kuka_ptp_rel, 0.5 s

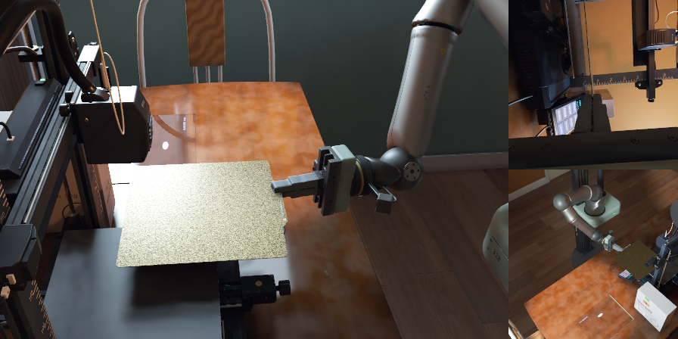R joints 78 60 37 142 121 69 -118, 475 -135 142, 98 20 2, -2 0 100, 1. Torso joints 490. Camera 587 505 646, -9 -81 -58, -99 10 1

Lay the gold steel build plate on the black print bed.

PTP_REL {A1 -12.18, A2 6.66, A3 4.88, A4 2.42, A5 14.69, A6 6.76, A7 -13.72}
GRIP(0.0)
